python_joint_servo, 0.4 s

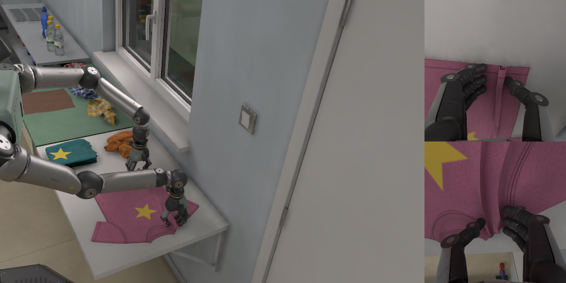R joints 46 -11 -8 39 22 -85 -24, 688 -109 779, 0 0 -100, 97 26 0, 33, tips 0 -28 145, 23 23 146, 0 23 146, -23 21 146. L joints 81 29 -111 68 -63 3 -34, 591 244 779, -2 -1 -100, 97 26 -2, 31, tips 0 26 145, 23 -23 146, 0 -23 147, -23 -23 147. Torso joints 767. Base. Camera 321 -1327 2049, 31 77 -55, 95 -29 12
right.servo_j([0.810, -0.194, -0.135, 0.672, 0.386, -1.487, -0.416])
right.gripper.move(0.033)
right.move_thumb(0.000, -0.028, 0.145)
right.move_index(0.023, 0.023, 0.146)
right.move_middle(0.000, 0.023, 0.146)
right.move_ring(-0.023, 0.021, 0.146)
left.servo_j([1.405, 0.509, -1.944, 1.189, -1.106, 0.044, -0.593])
left.gripper.move(0.031)
left.move_thumb(0.000, 0.026, 0.145)
left.move_index(0.023, -0.023, 0.146)
left.move_middle(0.000, -0.023, 0.147)
left.move_ring(-0.023, -0.023, 0.147)
torso.move(0.767)
base.move(0.000, 0.000, 0.000)

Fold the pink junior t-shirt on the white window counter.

right.servo_j([0.813, -0.195, -0.131, 0.657, 0.382, -1.475, -0.413])
right.gripper.move(0.020)
right.move_thumb(0.000, -0.020, 0.145)
right.move_index(0.023, 0.018, 0.146)
right.move_middle(0.000, 0.017, 0.146)
right.move_ring(-0.023, 0.013, 0.147)
left.servo_j([1.401, 0.507, -1.946, 1.183, -1.102, 0.043, -0.596])
left.gripper.move(0.017)
left.move_thumb(0.000, 0.018, 0.145)
left.move_index(0.023, -0.017, 0.146)
left.move_middle(0.000, -0.015, 0.147)
left.move_ring(-0.023, -0.016, 0.147)
